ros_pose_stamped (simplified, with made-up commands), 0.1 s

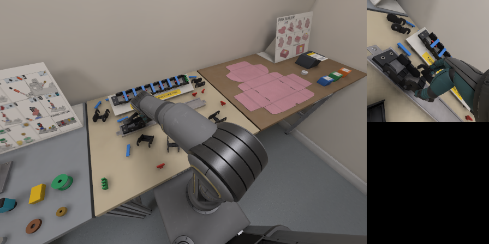R 454 107 909, 8 -2 -100, 100 2 8, 51, tips 13 7 105, 17 71 105, 4 71 105. Base. Head -27 52. Camera 6 124 1375, 55 -29 -78, -46 -89 0
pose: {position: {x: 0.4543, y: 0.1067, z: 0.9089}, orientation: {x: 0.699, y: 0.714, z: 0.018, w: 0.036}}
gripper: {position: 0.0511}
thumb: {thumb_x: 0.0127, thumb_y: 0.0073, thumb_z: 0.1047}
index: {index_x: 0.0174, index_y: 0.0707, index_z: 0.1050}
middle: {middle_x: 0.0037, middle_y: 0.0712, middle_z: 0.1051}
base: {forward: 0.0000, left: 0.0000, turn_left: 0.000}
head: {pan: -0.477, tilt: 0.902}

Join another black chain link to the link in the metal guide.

pose: {position: {x: 0.4545, y: 0.1063, z: 0.8957}, orientation: {x: 0.699, y: 0.715, z: -0.008, w: 0.012}}
gripper: {position: 0.0364}
thumb: {thumb_x: 0.0130, thumb_y: 0.0234, thumb_z: 0.1035}
index: {index_x: 0.0170, index_y: 0.0614, index_z: 0.1043}
middle: {middle_x: 0.0033, middle_y: 0.0659, middle_z: 0.1045}
base: {forward: 0.0002, left: 0.0000, turn_left: 0.000}
